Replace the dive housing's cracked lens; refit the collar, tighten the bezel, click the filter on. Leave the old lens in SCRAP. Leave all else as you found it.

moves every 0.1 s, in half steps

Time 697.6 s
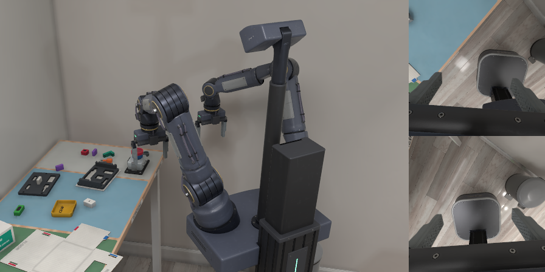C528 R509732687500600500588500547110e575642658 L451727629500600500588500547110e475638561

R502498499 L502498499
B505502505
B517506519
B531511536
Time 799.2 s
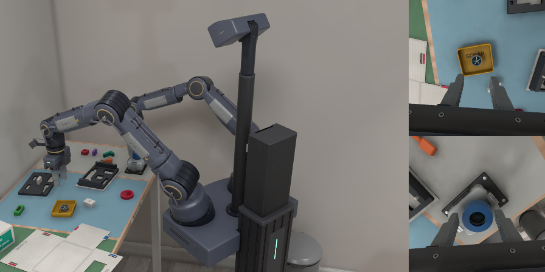C528 R427758702499600501573500569065e498671682 L367745614500600500524500597040e430651580

R502422458500532500500
R497448423500538500500
R497478392500538500500
R496494380500536500500
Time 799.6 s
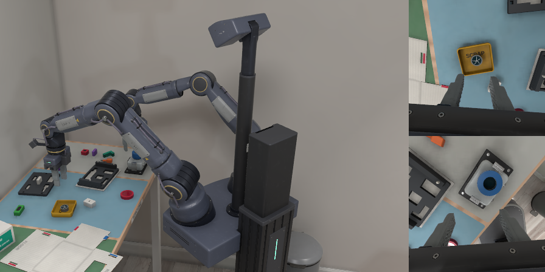C528 R426747686500600501588500548071e500663673 L367745614500600500524500597040e429652580

R495498376500536500500
R495500378500536500500
R497502375498536501500
R496512380498538501500
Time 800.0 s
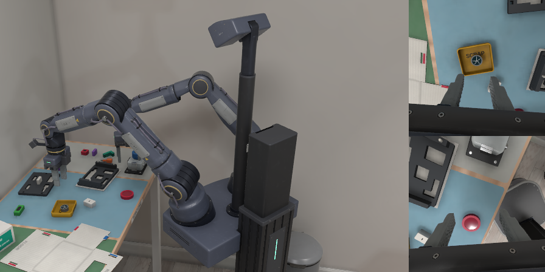C528 R425747659500600501598500522071e498660657 L367745614500600500524500597040e429652580

R497530392500540500500
R498560425500540500500
R499584463498536501500
R500580489498528501500
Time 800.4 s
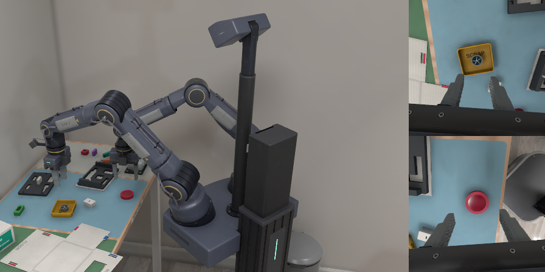C528 R424760642500600501600500493071e493664646 L367745614500600500524500597040e429652580

R504558498500518500500
R504530500501510502500
hold
hold
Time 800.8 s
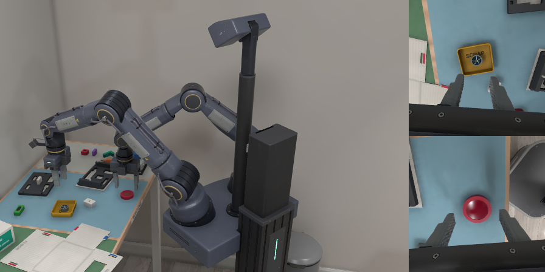C528 R424768642500600501599500484071e491667645 L367745614500600500524500597040e429651580

hold
hold
R502514499497498499500
R502530499
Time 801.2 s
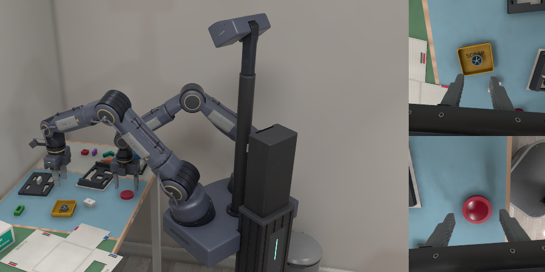C528 R424770642500600500599500485071e490668645 L367745614500600500524500597040e429652580

R502534499
R504528498
R504522498
R502516499
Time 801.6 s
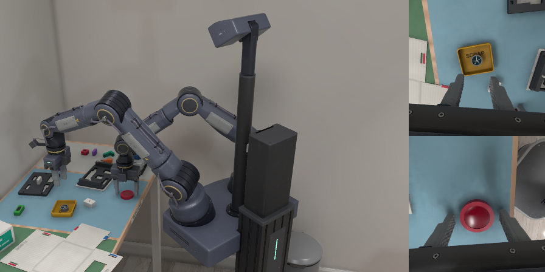C528 R424776641500600500599500485071e488671645 L367745614500600500524500597040e429652580

hold
R503500501
R503498501500500500471
hold
hold
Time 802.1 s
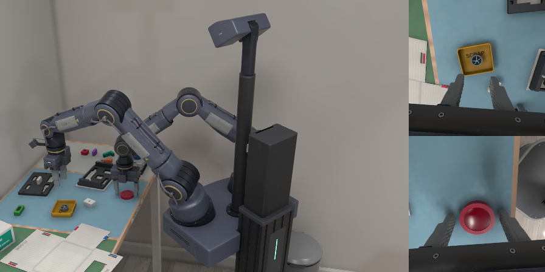C528 R424777642501600500599499485071e487672645 L367745614500600500524500597040e429652580

hold
hold
hold
hold
hold
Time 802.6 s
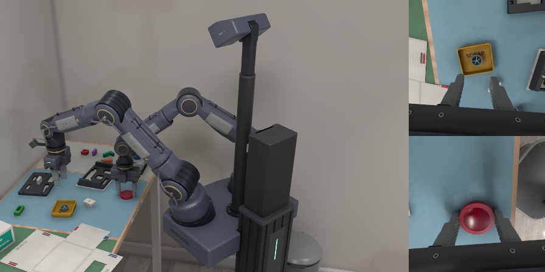C528 R424777642501600500599499485053e487672645 L367745614500600500524500597040e429652580

R504476498
R504452498e517478508
R502422499
R502402504
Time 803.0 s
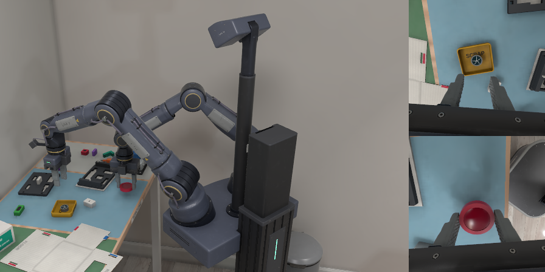C528 R424765642500600500599500485053e491667646 L367745614500600500524500597040e430652580

R504394514
R506400534
R507426573
R508456605
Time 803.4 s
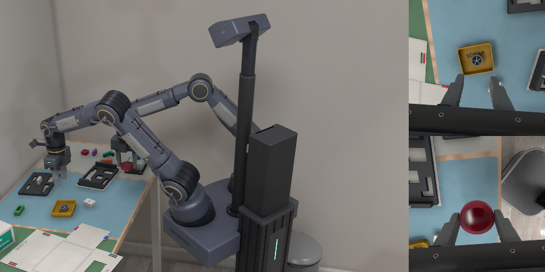C528 R424746653500600500599500485053e497660651 L367745614500600500524500597040e430652580

R508480621
R509492627
R511500628
R511500628
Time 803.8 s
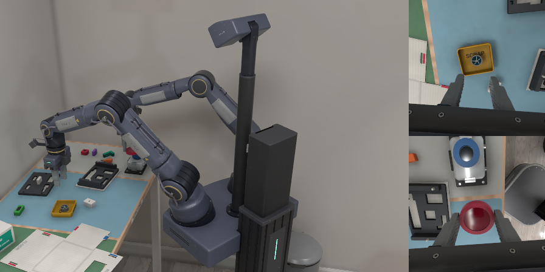C528 R426745681501600499599499485053e499661664 L367745614500600500524500597040e430652580

R510500620
R510500613
R508498590
R506498565
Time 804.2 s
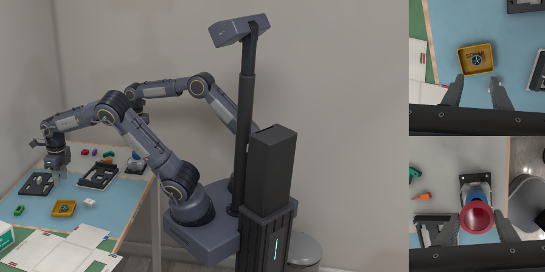C528 R427745703501600499599499485053e498667676 L367745614500600500524500597040e430652580

R504500531
hold
hold
hold
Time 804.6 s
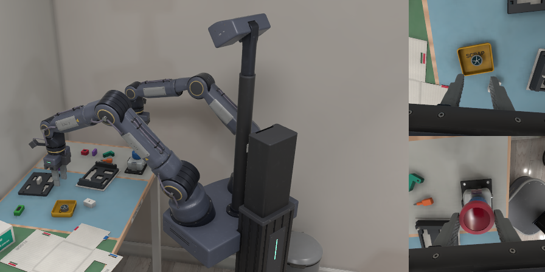C528 R427745706501600500599499485053e498668678 L367745614500600500524500597040e430652580

R503516492501502502500
R503534486
R502544484
R501544487
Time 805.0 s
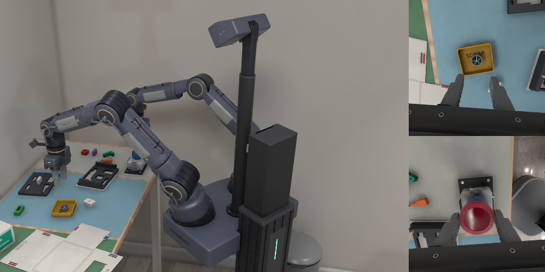C528 R427753703500600500599500484053e497668677 L367745614500600500524500597040e430652580

R501536491
R502524495
R504514498
R503510501
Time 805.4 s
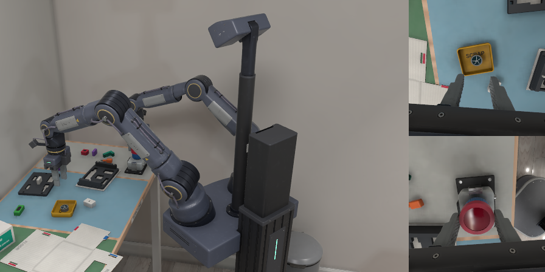C528 R427758702500600500599500484053e496670677 L367745614500600500524500597040e430652580

R503510501
R502510499
hold
hold
R502510499
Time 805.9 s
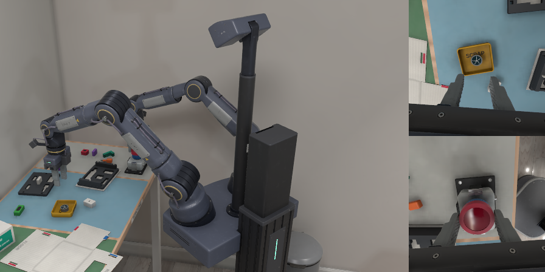C528 R427759702500600500599500484053e495671677 L367745614500600500524500597040e430652580

R503516501
R503522501
R503528501
R503532501
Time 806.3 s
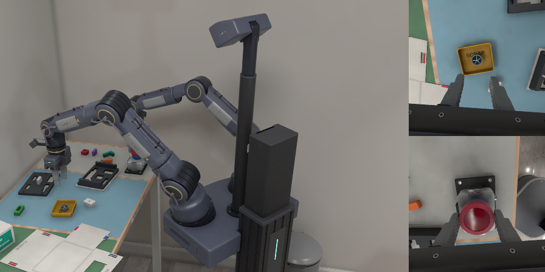C528 R427760702500600500599500484054e495672677 L368745614500600500524500597040e429652580

R503536501
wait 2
R502522499
hold
R502520499
R502512499
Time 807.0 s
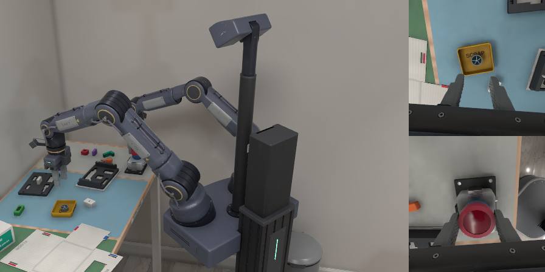C528 R427761702500600500599500484053e495672677 L368745614500600500524500597040e429652580

R502502499500500500517
R502500499
hold
hold
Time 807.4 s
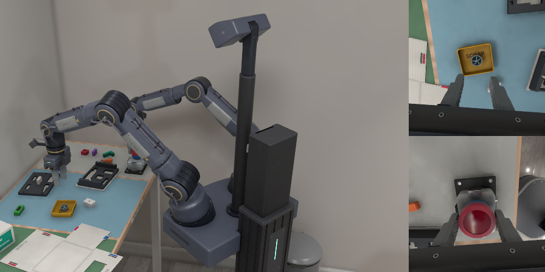C528 R427762702500600500599500484063e495672677 L367745614500600500524500597040e429652580

hold
hold
R504494498
R502478499
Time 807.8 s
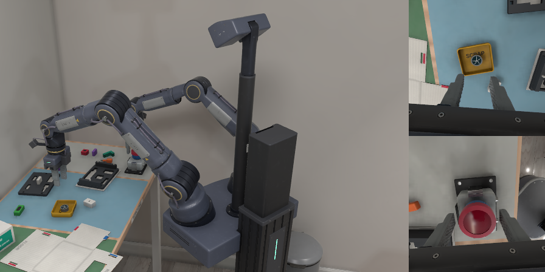C528 R427761702500600500599500484070e495672677 L367745614500600500524500597040e430652580

R503456501
R506432499
R513418494
R531416487
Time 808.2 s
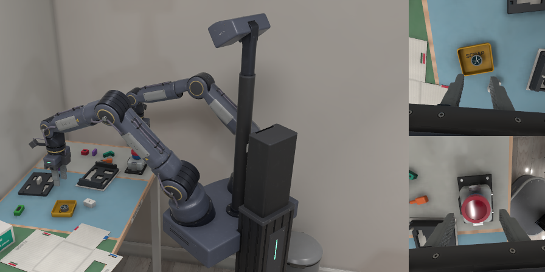C528 R428748702500600500599500484070e499666676 L367745614500600500524500597040e430652580

R553426477
R574446468
R578468464
R568480471
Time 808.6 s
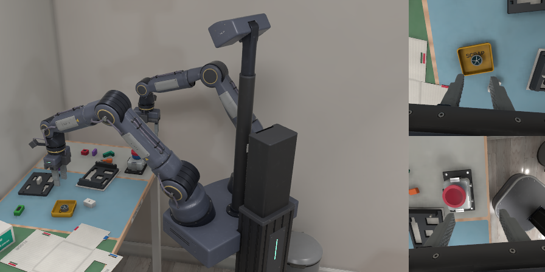C528 R441736696500600500599501484070e512652672 L367745614500600500524500597040e430652580

R548488479
R526494489
hold
hold
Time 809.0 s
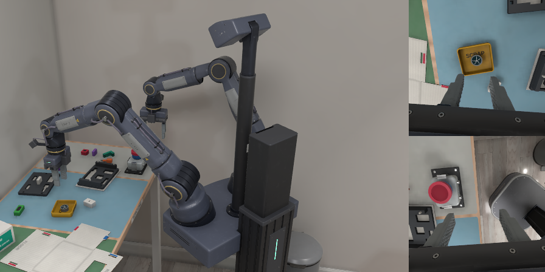C528 R448735693500600500599500484070e518648671 L367745614500600500524500597040e429652580

hold
hold
hold
hold
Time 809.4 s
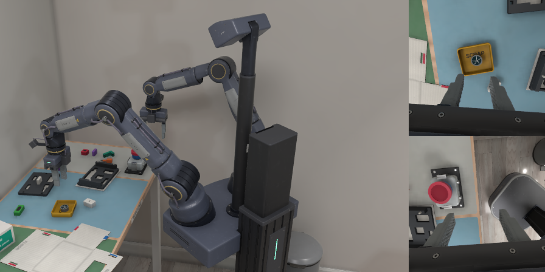C528 R447735693500600500599500484070e518648671 L367745614500600500524500597040e430652580

hold
hold
hold
hold
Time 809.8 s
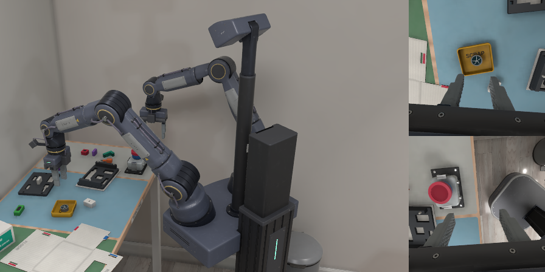C528 R447735693500600500599500484070e518648671 L367745614500600500524500597040e430652580

done
